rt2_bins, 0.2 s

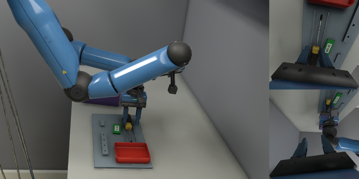R 570 -226 285, 22 76 -61, -97 14 -18, 48. L 518 -133 50, 0 1 -100, -95 32 0, 38. Base. Camera -41 -1267 735, 41 82 -40, 91 -40 11

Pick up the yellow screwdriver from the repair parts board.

0 128 128 128 128 128 128 124 128 128 128 128 128 128 151 128 128 128
